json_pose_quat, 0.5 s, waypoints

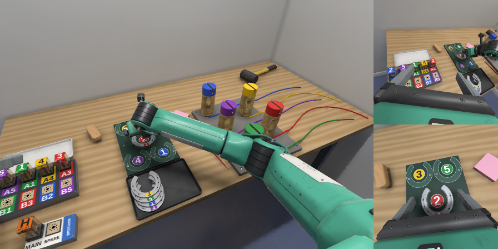R 766 -62 854, 59 5 -81, 9 -100 0, 110. L 561 287 1054, 73 -35 -59, -39 -92 6, 110. Camera 135 -26 1416, 71 -25 -65, -33 -94 0
{"right": {"position": [0.766, -0.062, 0.854], "rotation": [0.013, -0.949, -0.043, -0.312], "gripper": 0.110}, "left": {"position": [0.561, 0.287, 1.054], "rotation": [0.116, 0.876, -0.163, 0.438], "gripper": 0.110}}

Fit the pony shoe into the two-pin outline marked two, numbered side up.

{"right": {"position": [0.726, -0.065, 0.931], "rotation": [0.014, -0.949, -0.042, -0.311]}, "left": {"rotation": [0.115, 0.876, -0.164, 0.438]}}
